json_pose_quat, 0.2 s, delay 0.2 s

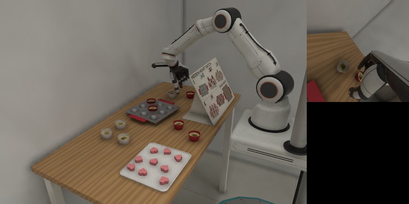R 644 -296 954, -21 -4 -98, 23 -97 -1, 51, tips 21 16 177, 21 116 178, 9 62 105, -14 56 92, -30 55 83. Base. Camera -13 1084 1558, 48 -77 -42, -86 -51 -4
{"arm": {"position": [0.644, -0.296, 0.954], "rotation": [0.009, 0.988, 0.113, -0.107], "gripper": 0.051, "thumb": [0.021, 0.016, 0.177], "index": [0.021, 0.116, 0.178], "middle": [0.009, 0.062, 0.105], "ring": [-0.014, 0.056, 0.092], "little": [-0.030, 0.055, 0.083]}, "base": [0.000, 0.000, 0.000]}

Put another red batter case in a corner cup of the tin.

{"arm": {"position": [0.598, -0.355, 0.957], "rotation": [0.016, 0.984, 0.088, -0.152], "gripper": 0.052, "middle": [0.009, 0.062, 0.104], "ring": [-0.015, 0.057, 0.094], "little": [-0.030, 0.055, 0.085]}}
